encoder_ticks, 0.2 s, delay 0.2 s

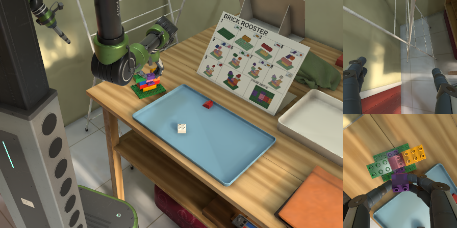R joints 3 -6 94 33 -101 49, 435 -177 109, 24 3 -97, 57 -81 12, 25, tips 0 -21 144, 12 22 146, -12 22 146. L joints 18 -12 110 29 -92 27, 487 281 193, 66 10 -74, -42 -78 -47, 126, tips 0 75 145, 12 -74 147, -12 -74 147. Torso joints 816. Base. Camera -657 -661 951, 71 25 -66, 36 -93 4
2085,1982,3120,2421,898,2610,25,0,-21,144,12,22,146,-12,22,146,2253,1911,3300,2373,1007,2360,126,0,75,145,12,-74,147,-12,-74,147,816,0,0,2048

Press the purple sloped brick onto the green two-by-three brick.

2065,1930,3169,2540,1115,2953,11,0,4,133,12,0,138,-12,-1,137,2253,1911,3300,2373,1007,2360,126,0,75,145,12,-74,147,-12,-74,147,816,0,0,2048
